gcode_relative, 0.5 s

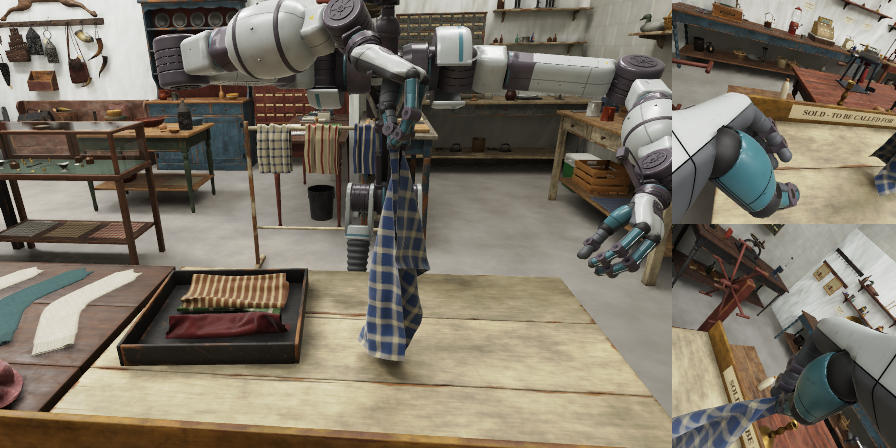R 736 29 1261, 34 -1 -94, 68 69 24, 0, tips 18 50 153, 31 62 155, 6 64 154. L 641 421 1012, 6 -72 -69, -100 -8 0, 29, tips 21 -33 153, 30 -83 154, 6 -83 155. Base. Camera 1499 11 1402, -93 -11 -36, -11 99 -2

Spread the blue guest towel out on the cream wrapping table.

T1 G91 G1 X-10.1 Y-11.8 Z-0.5 A-5.6 B0.8 C16.2 S0.3
T1 M100 (thumb) 1.1 7.3 -3.9
T1 M100 (index) -0.6 -4.2 -2.1
T1 M100 (middle) 0.1 -1.7 -0.8
T2 G91 G1 X7.7 Y-1.1 Z-7.1 A-1.5 B0.0 C-0.6 S29.9
